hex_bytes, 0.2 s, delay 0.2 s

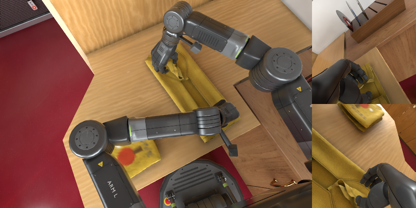R 33 661 397, 27 94 20, -76 34 -55, 29, tips 15 25 124, 21 69 125, 4 69 126, -12 70 122, -28 71 110. L 217 689 174, 2 100 2, -85 2 -53, 27, tips 15 -26 124, 21 -68 125, 4 -68 125, -12 -68 122, -28 -70 109. Base. Camera 1532, -3 94 34, 100 3 0

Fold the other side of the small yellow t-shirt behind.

8307517DC683807811B118008008008008008008008008008008008008008008007FA88775D800800800B77800800800800800800800800800800800800800800800800800800
